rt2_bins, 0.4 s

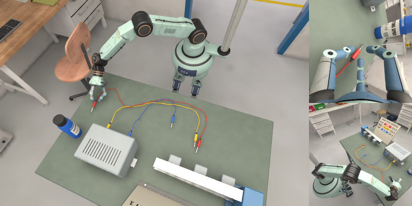R 584 -463 52, 81 12 -57, 42 -80 43, 34, tips 0 -25 146, 21 12 146, -22 12 147. Base. Camera 955 168 1005, -43 -24 -87, -38 92 -7

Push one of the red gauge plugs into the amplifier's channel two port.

0 132 122 115 128 128 128 195 128 128 128 128 128 128 128 128 128 128 128 128
